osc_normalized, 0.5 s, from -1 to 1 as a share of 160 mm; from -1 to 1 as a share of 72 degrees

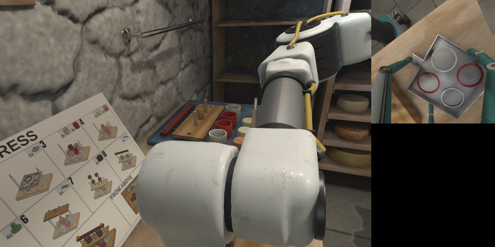R 457 275 20, -11 -5 -99, 90 41 -12, 175, tips 0 -72 204, 95 48 191, -93 46 193. Base. Camera 432 450 453, 31 -85 -43, -95 -31 -6

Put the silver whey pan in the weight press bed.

[-0.003, -0.044, 0.660, -0.002, 0.002, -0.039, -0.84, 0.000, 0.000, 0.000, 0.000, 0.000, 0.000, 0.000, 0.000, 0.000, 0.000, 0.000, 0.000]
